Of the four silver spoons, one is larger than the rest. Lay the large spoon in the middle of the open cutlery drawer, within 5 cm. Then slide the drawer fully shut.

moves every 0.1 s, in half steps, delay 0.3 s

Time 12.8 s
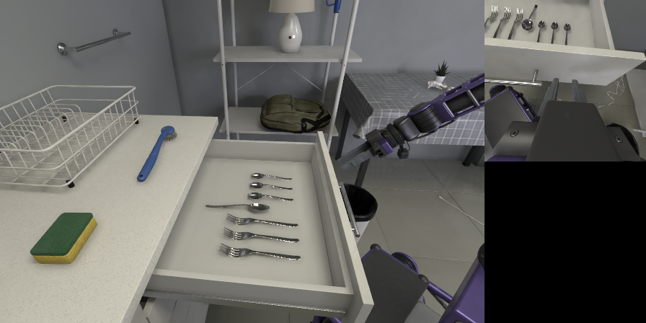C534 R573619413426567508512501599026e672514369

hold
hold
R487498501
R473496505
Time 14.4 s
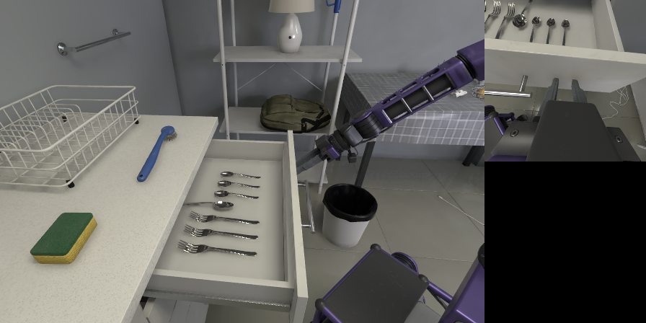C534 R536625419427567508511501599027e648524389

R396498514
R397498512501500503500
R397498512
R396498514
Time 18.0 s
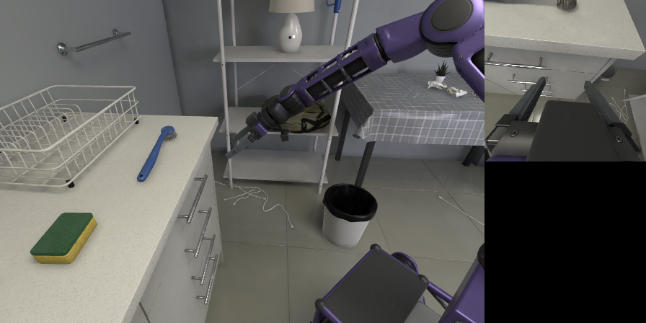C534 R486608425426567508511501599080e597516383

hold
hold
hold
hold
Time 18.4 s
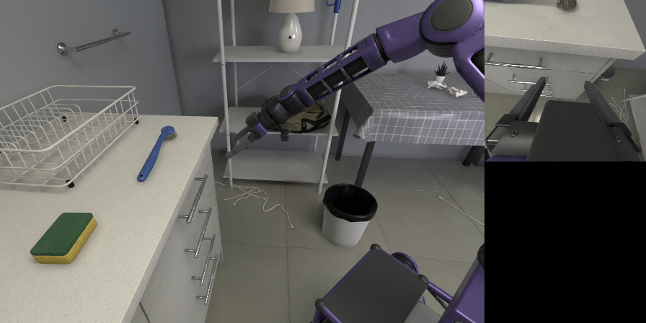C534 R486608425426567508511501599080e597516383

hold
hold
hold
hold
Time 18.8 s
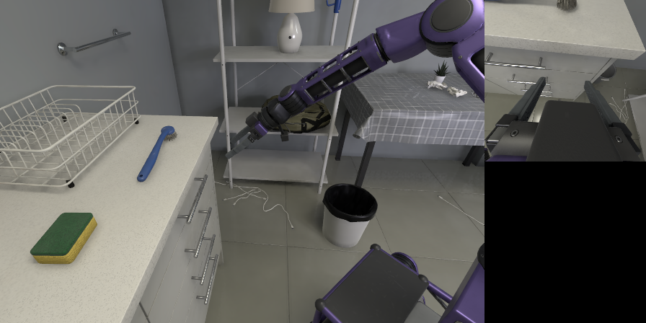C534 R486608425426567508511501599080e597516383

done
